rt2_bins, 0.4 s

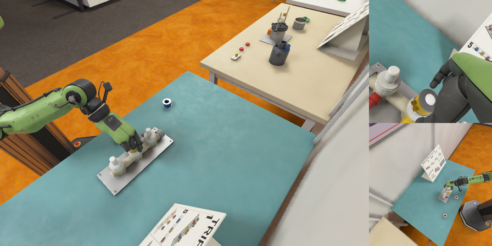R 539 -359 95, 3 0 -100, 76 -65 2, 38, tips 15 10 124, 15 83 125, 7 43 74, -10 40 66. Base. Camera 695 -739 641, 4 63 -77, 99 -12 -4

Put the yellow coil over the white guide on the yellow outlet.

0 119 135 141 129 133 127 155 128 128 128 128 128 128 128 128 128 128 128 128 128 128 128
